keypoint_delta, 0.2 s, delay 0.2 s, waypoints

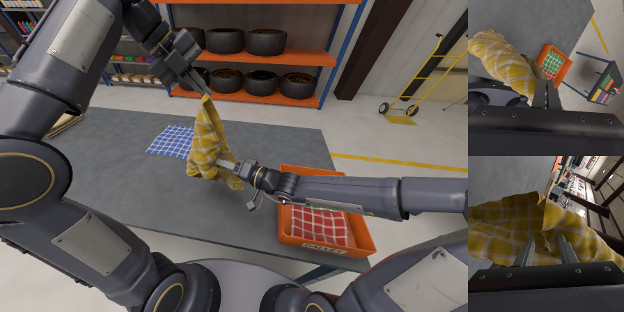R -37 396 354, -84 16 52, -38 -85 -36, 39. L -74 170 402, 56 82 13, 78 -57 27, 3. Base. Head 10 45. Camera 1469, 0 71 71, 100 0 0

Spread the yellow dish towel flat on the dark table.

R494501504500501500500501500 L500500500496503498503498501 B500499500 E495500
